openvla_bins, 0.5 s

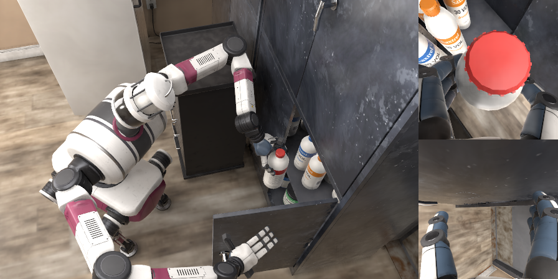R 157 362 1296, 50 -18 85, 65 -57 -50, 126, tips 0 -75 145, 23 74 147, 0 74 147, -23 74 147. L 276 94 1531, 57 68 46, -48 73 -48, 77, tips 0 49 145, 23 -40 147, 0 -45 147, -23 -43 147. Camera 2081, 0 -55 -84

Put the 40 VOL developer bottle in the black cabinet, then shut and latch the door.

128 128 128 128 128 128 255 128 128 128 128 128 128 128 128 128 128 128 128 201 181 134 129 118 113 125 128 128 128 128 128 128 128 128 128 128 128 128
